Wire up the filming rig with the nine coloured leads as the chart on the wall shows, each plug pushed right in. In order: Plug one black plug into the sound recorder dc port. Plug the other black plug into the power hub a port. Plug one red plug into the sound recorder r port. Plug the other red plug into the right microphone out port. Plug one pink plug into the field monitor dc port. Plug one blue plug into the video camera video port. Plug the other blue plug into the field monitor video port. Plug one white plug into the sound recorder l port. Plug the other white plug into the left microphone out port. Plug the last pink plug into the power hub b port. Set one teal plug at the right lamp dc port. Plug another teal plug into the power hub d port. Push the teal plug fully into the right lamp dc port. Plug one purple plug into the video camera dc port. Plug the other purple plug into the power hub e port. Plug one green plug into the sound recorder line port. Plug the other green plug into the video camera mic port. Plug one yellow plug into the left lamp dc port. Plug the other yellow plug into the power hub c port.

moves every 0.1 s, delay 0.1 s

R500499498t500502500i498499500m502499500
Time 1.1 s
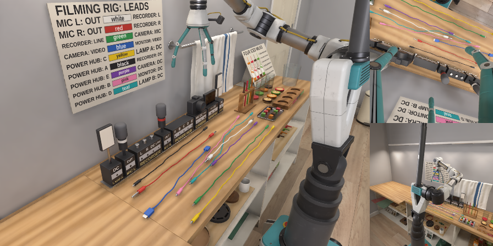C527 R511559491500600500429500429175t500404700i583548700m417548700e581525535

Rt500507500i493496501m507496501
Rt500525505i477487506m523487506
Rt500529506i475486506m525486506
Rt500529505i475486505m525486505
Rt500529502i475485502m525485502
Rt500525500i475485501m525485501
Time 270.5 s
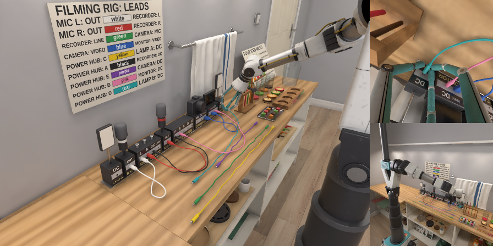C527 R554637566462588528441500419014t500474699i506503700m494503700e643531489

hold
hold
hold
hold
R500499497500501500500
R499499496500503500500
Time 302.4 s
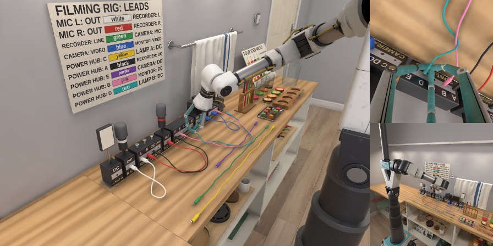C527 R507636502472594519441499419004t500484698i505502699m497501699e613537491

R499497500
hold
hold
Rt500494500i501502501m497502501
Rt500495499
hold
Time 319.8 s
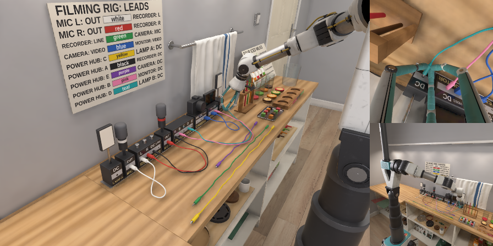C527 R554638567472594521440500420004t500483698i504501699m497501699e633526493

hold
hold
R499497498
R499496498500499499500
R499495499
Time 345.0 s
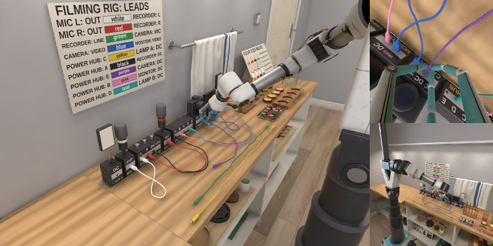C527 R524636525472583548443526422004t500483698i504501700m497502699e628539489

R496497501t500530487i459478474m539478475
R495497502i458477473m539477474
R494496502
R493496502
R492495503
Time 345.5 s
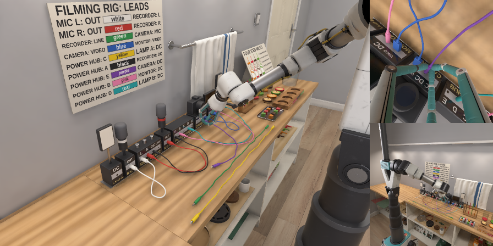C527 R523636525472583548443526422002t500485697i505501700m498502699e627540489

hold
R493495503501500501500m538477475
R493496502
hold
hold
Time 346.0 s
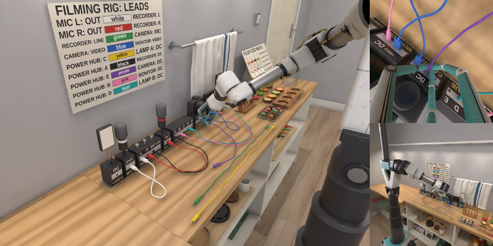C527 R522636526472583548443526422003t500485697i505501700m499502699e626540489

hold
R497497500t500523492i463481479m531481481
R498497500t500519494i468484483m526484485
R499498499t500516496i472486486m523486488
R500498499t500514496i475487487m520487489
R501498498t500512497i477488489m518488491
R501498498t500512497i478489490m517489492
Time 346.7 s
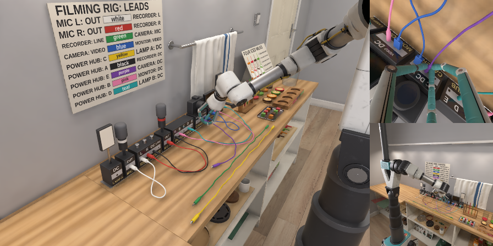C527 R522636526472583548443526422004t500484698i505501701m498502699e626540489

Rt500511497i479490490m516490492
Rt500511497i480490491
Rt500510497i481491491m516491492
Rm515491493
hold
Rt500495500i500502499m497501500
Rt500496500
Rt500496499
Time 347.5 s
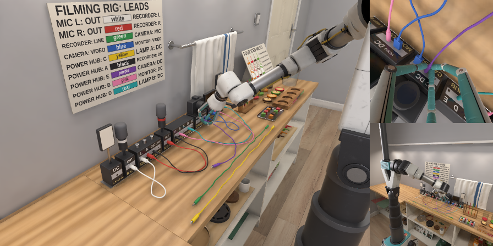C527 R522636526472583548443526422007t500481698i506502700m496503700e627540489

Rt500497500
Rt500497501
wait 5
R501496497
R501493495
R504486492
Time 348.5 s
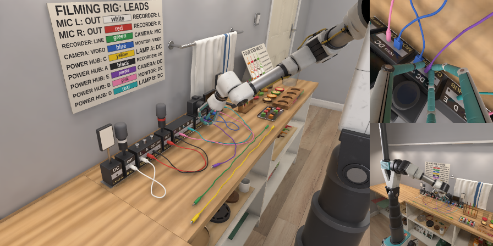C527 R523635525472583548443526422012t500476699i506504700m494503700e627539489

R507480489
R512477485500499500500
R515477480499497499500
R514479471496491497500
R511482462493485495500
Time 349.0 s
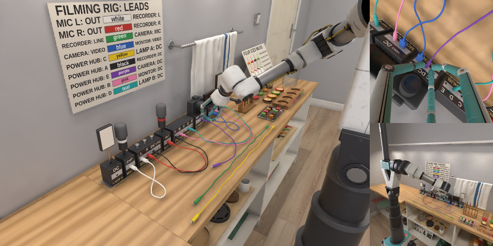C527 R527627519471583547445526420012t500476699i506503700m494503700e634534490

R508489450490477492500
R506495441488472489500e506481505
R504498434488469487500e497484506
R503500432489467485500e488490506
R502501430490466484500
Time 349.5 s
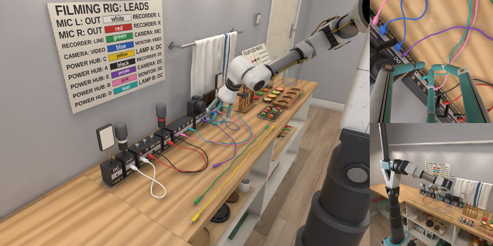C527 R530624493471593521484517403012t500476699i506503700m494503700e635527492

R502501430492466483500
R502502430494466483500
R502504432496467483500
R501509440498473485500
R501513450500479488500
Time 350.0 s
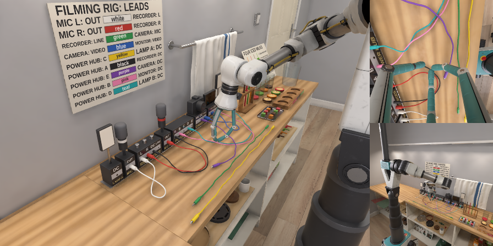C527 R532626461490600501538504408012t500476699i506503700m494503700e618531493

R501515463500486492500
R502513475500492495500
R501507486500496498500
hold
hold
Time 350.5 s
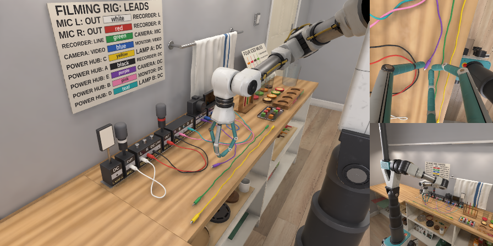C527 R533632448500600500554500416012t500476699i506503700m494503700e610536491

hold
R500505500
R500511499
R500519499
R499523499500499500500
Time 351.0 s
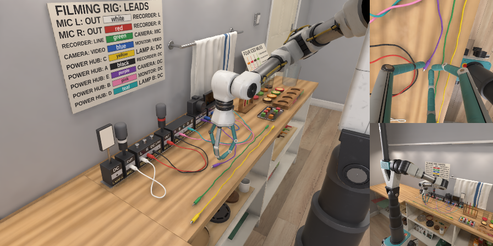C527 R533635448500600500554500416012t500476699i506503700m494503700e609537491

R499523499
R500519498
R500513498
R501509499
R500505499
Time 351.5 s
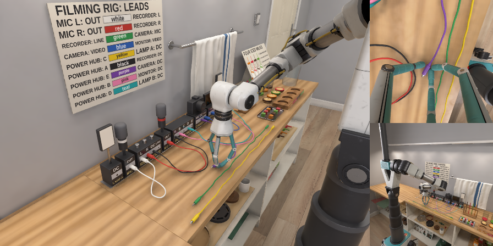C527 R533644448501600500555500417012t500476699i506503699m494503699e608541488

hold
Rt500499500
hold
Rt500498501
Rt500502500i498499500m502499500
Rt500504500i496498500m503498500
R501503499t500505500
hold
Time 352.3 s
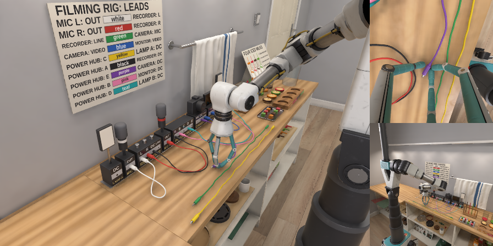C527 R532644448500600500555500417011t500477699i506504699m495503699e608541488

Rt500504500
Rt500505500
Rt500503499i496498498m504498498
R501500499t500508497i488493495m512493495
R501495499t500514495i480488490m520488490
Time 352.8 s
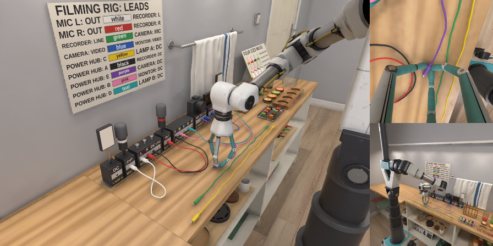C527 R532644448500600500555500417007t500482699i505503699m495503699e608541488

R501485499t500515495i479488490m521488490
R500475499t500515495
R500472499
R500476498
R500484498
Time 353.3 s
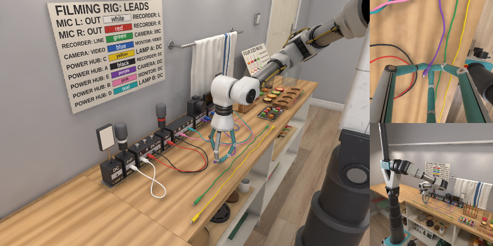C527 R533637448500600500555500416004t500483698i504501699m497501699e609538490

hold
hold
R500499499
hold
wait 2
R499493503500502501500e504493503
